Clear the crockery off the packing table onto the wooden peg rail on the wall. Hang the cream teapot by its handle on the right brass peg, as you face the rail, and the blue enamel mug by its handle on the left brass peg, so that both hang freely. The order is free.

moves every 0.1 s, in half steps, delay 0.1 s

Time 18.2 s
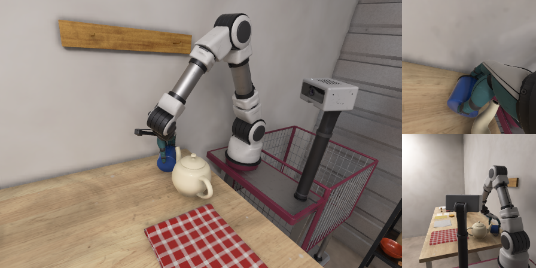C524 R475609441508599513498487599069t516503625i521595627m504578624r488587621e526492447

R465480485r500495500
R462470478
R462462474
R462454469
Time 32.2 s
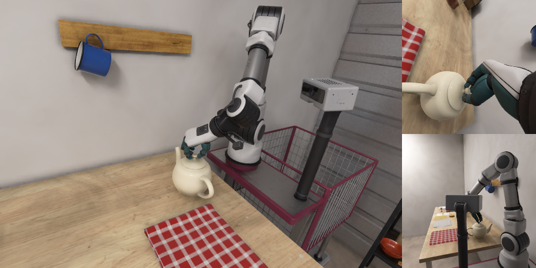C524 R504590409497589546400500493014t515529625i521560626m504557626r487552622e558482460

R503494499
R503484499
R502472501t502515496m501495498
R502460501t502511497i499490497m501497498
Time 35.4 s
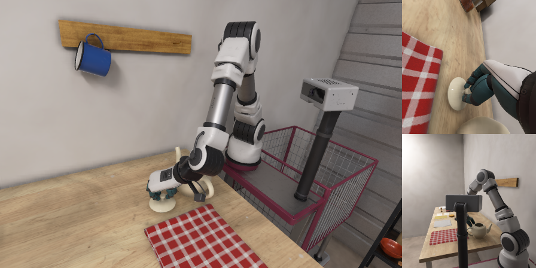C524 R482618387497589546400500493018t514527625i521561626m504560625r487554622e532499428

Rt501493499i500510499r500516500
Rt501498499i500505499
Rt500502500i500499500
hold
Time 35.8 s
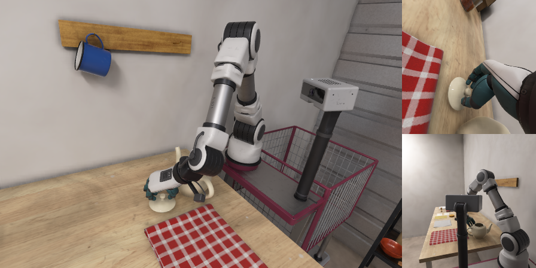C524 R482618387497589546400500493034t515521624i521572625m504569625r487570622e532499428

hold
hold
R504486498
R504472493t500499500i500501500m500502500r500501500
R505452487500498500500
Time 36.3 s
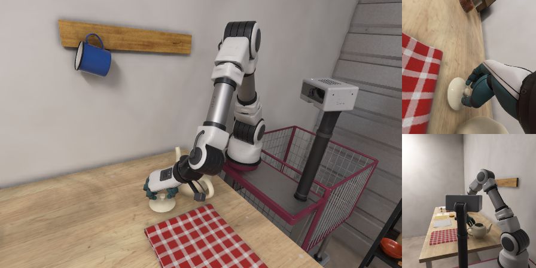C524 R482616387497589546400500493032t515523624i521570626m504570625r487571622e532498428

R507438483500496500500r500501500
R516434484499492502500i500501500
R528442488500484500500
R539452492502476501500
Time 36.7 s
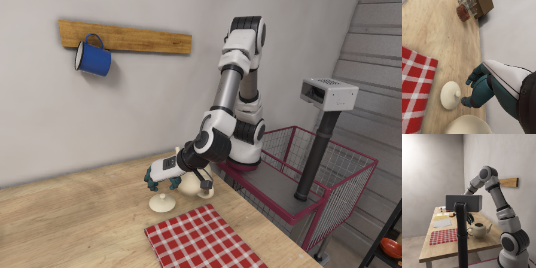C524 R484604383495589545401500489034t515522624i521571626m504572625r487572622e536494433

R551460495502470501500
R557466498500466500500
R557470501500468500500
R565474503500470500500
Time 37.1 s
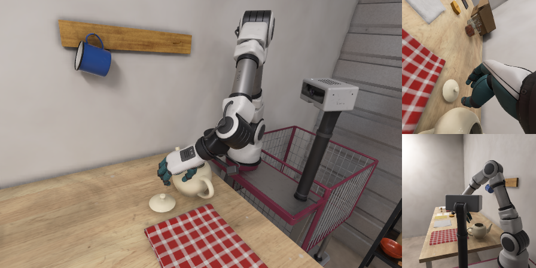C524 R494596382484589544406500466034t515522624i521572626m504572625r487572622e545489442

R573480505500474500500
R584486511500480500500
R587492513498488499500
R576496512498492499500
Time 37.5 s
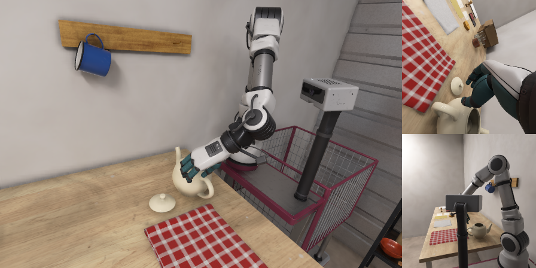C524 R510593384477589540413499450034t515522624i521572626m504572625r487572622e554484451

R559500511
R531500506
hold
hold
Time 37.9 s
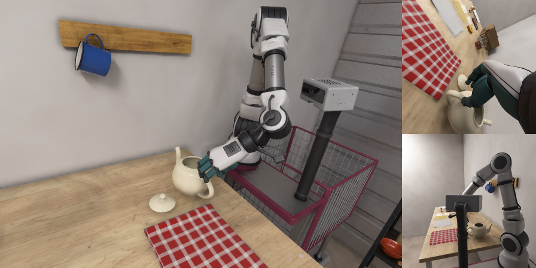C524 R520593385476589539414499448034t515522624i521572626m504572625r487572622e558483454

hold
R500506507498498499500
R499518513
R497528517500498500500
R495532516501498498500
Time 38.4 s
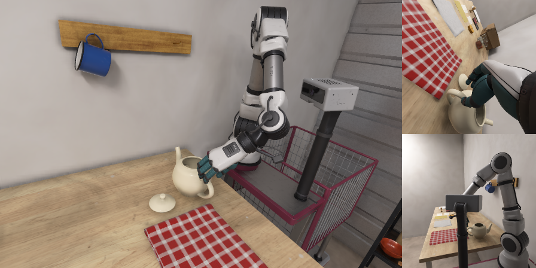C524 R519595387476589538415500448034t515522624i521572626m504572625r487572622e558483454

R495530516501498498500
R496526514500498500500
R496520511
R498514508
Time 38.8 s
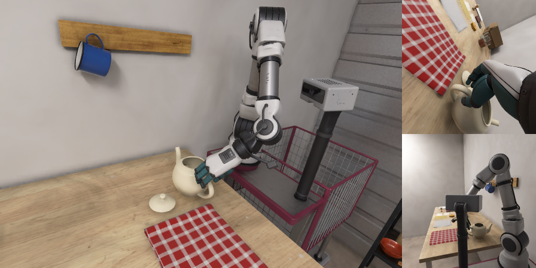C524 R518603390476589538416500446034t515522624i521572626m504572625r487572622e556484451

hold
hold
R502498501
Rt500505500i500494500m500495500r500494500
hold
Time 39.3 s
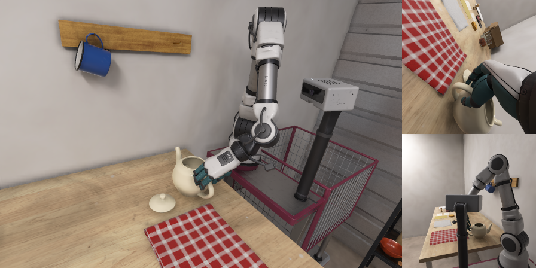C524 R518604391476589538416500446034t515522624i521572626m504572625r487572622e556484451

Ri500494500m500495500r500494500
Rt500504500i500494500m500495500r500494500
Rt500504500i500494500m500495500r500494500
Rt500504500i500494500m500495500r500494500
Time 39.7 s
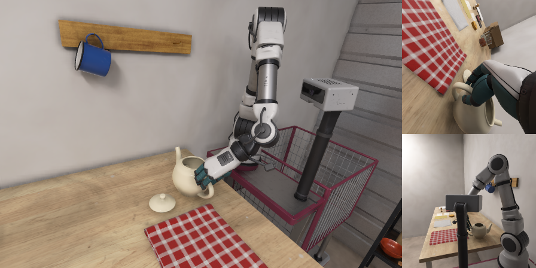C524 R518604391476589538416500446022t515528624i521564626m504565625r487564622e556484451

Rt500504500i500494500m500495500r500499499
Rt500504500i500494500m500495500
Rt500504500i500494500m500495500
Rt500501500i500494500m500499500
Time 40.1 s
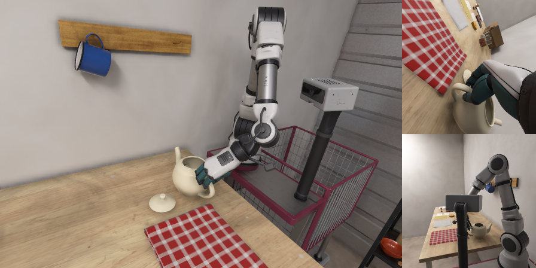C524 R518604391476589538416500446011t515532624i521557626m504560626r487561621e556484451

Rt502515495i499491496m501496498r500499500
Rt504530487i498483491m501492495r501497499
Rt505539479i498478487m501489494r501495498
Rt505533484i499481490m500491495
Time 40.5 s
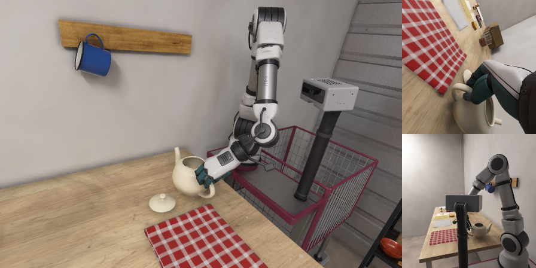C524 R518604391476589538416500446004t515536623i519553625m504557624r488561621e556484451

R501488498493502496500t505532484i500481491m500490496
R500474496481504489500t505532483i498480490
R499462495474508485500t504533483
R496458491473510482500
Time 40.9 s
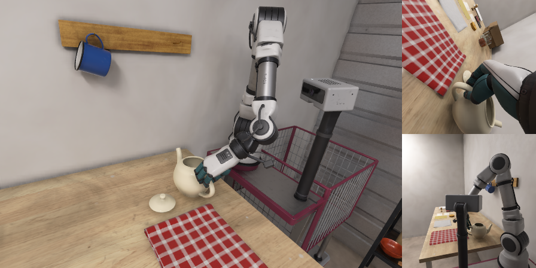C524 R517602390479592533415500447002t515537623i521553624m504556624r488561620e557483455

R494460490471510483500
R494464490470512485500
R493466492471514486500
R493466489471516486500
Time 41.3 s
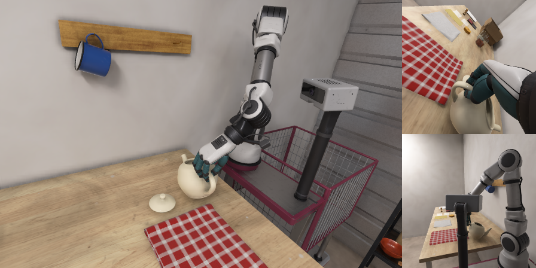C524 R516595387493599513411500454000t515540622i522552624m504555624r488560620e563481466

R492470491470518485500t505529485r500496499
R494474490470518488500i497481491m501491496r500495498
R493476492470518488500
R493476492469518489500
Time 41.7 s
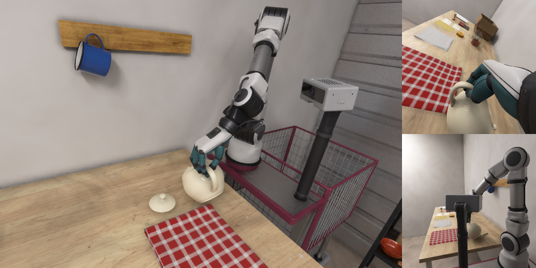C524 R515590384503600491406500465000t514543621i522550624m504552623r487560620e567481472

R491474492470520492500i498480490r501495499
R491474492472520493500
R498468492475518495500
R508452491477518496500t507527486i498479489r501494498
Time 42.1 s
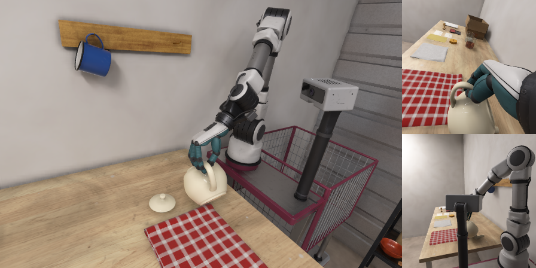C524 R512585382507595469402500479000t514543621i521551624m505551623r487560620e570481476

R517442491480520498500m500493496
R518442492482520499500i498480490
R520440493482518499500t508527486r501493498
R520438493482518499500
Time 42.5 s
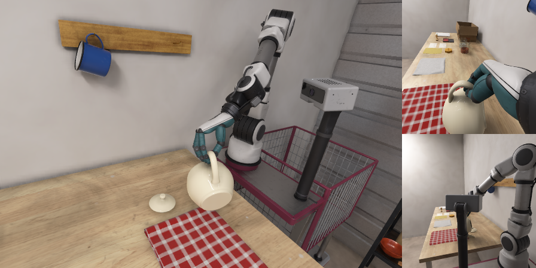C524 R514574379503589454400499493000t514543621i521549624m505551623r488559620e576482482

R518446492485516498500i497480490m500493496
R513460494488512497500
R509472496491508499500
hold
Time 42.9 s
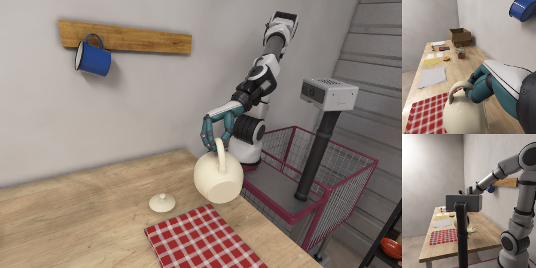C524 R517564377497582443400500505000t514543621i522550625m504550623r488558620e581483487

Ri497478488m501492495
R502496501501500498500
hold
Rt508527487i497479489m500494497
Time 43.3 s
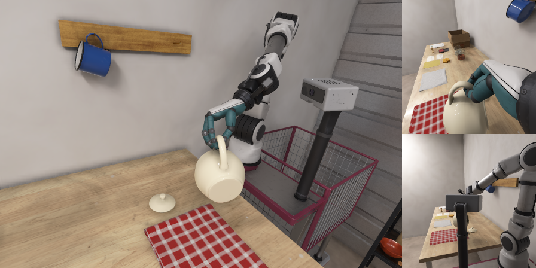C524 R518562377496582442400500506000t514543621i521550625m505550623r488558620e581483487

R502490508500504500500
R498480520500510500500
R494468534501518498500m499493496r500494497
R491458548501526498500t508528486
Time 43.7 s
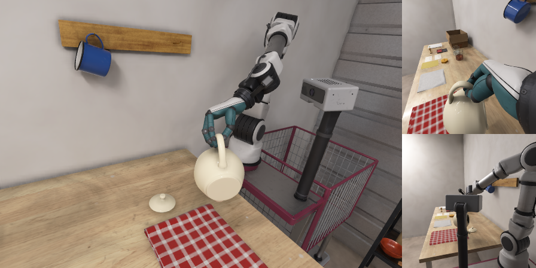C524 R517561378494582443400500510000t514543622i522550625m505550623r488558621e582483489

R490452554501530498500i497478488
R488450558503532499500
R489450556503532499500
R489450556503532499500
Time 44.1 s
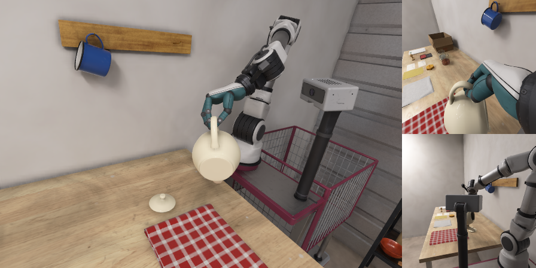C524 R514551391481583447406500533000t514543622i521550625m504550623r487558620e589486496

R488450558503534499500
R486450557503534499500
R487450555501532498500i498477488m501492495r501495499
R487450555503532499500
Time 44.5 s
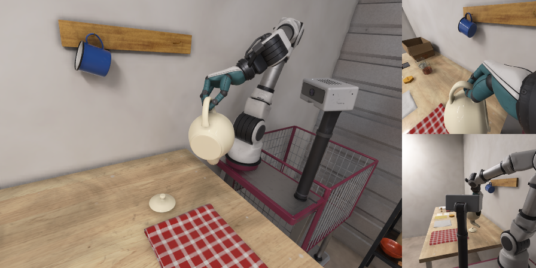C524 R510543402471583453415500553000t514543622i521550625m504550623r487558620e593487498

R486448557503534499500
R487448555503532499500
R487450555503532499500
R487452555503532499500
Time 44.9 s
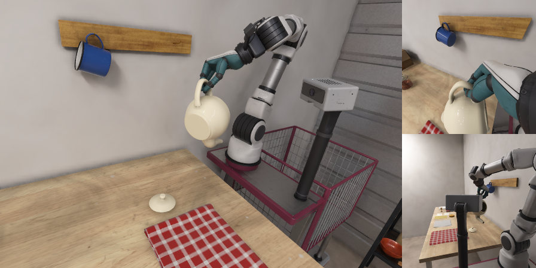C524 R506531416460585464432500574000t514543622i521550625m503550623r487558620e597488497

R487450555502532501500
R485448554502534501500e496496486
R485450554503534499500
R485452554503532499500
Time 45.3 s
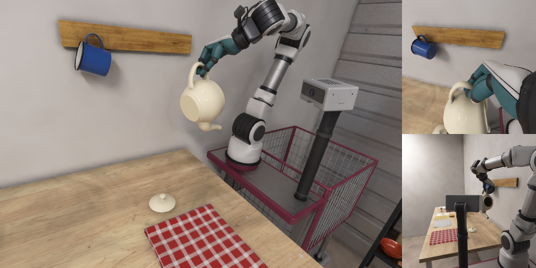C524 R503523427454585474449498586000t514543622i521550625m503550623r487557620e598488495

R487450555503532499500t509527486m502491494r501495498
R486450557501534498500
R486450557501534498500
R485450554502532501500t508527487m501492495
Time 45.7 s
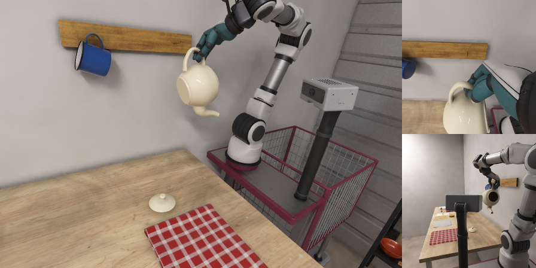C524 R498512441450586489475497597000t514543622i521550625m504549623r487557620e596486490

R489456547502528501500
R492464537503522499500
R496476523502514501500
hold
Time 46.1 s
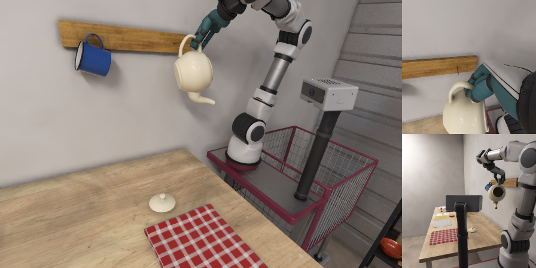C524 R496505450449586500492496600000t514542622i521550625m505549623r487557620e594485486

R504494500500502500500
hold
hold
hold
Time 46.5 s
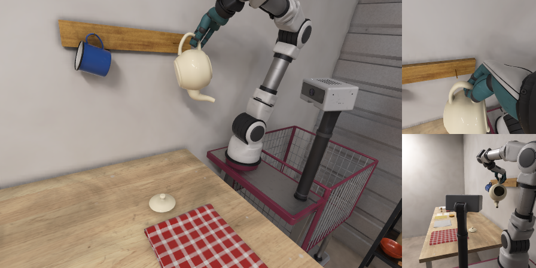C524 R495504451449586502495495600000t514542622i521550625m505549623r487557620e593485486

hold
hold
hold
R497494510499498502500
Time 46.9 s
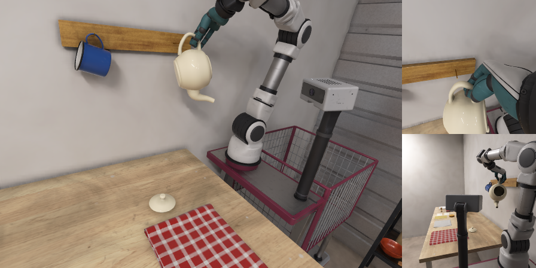C524 R495504451449586502495495600000t514542622i521550625m505549623r487557620e593485486

R491494520498496503500
R483494529500496504500
R479492536501496503500
R480494535t508527487i498476487m500491494
